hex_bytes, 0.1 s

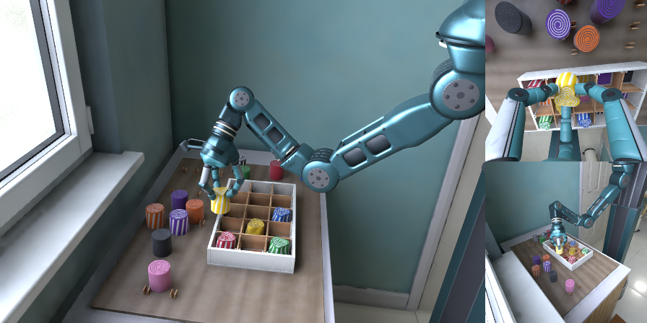R -44 559 898, 0 100 0, 68 0 73, 32, tips 0 -24 152, 20 12 151, -22 13 151. Base. Camera 707, 1 46 89, 100 -3 0

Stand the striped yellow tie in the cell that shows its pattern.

8138B782B8067FF887D01800800800800800800800800800800800800
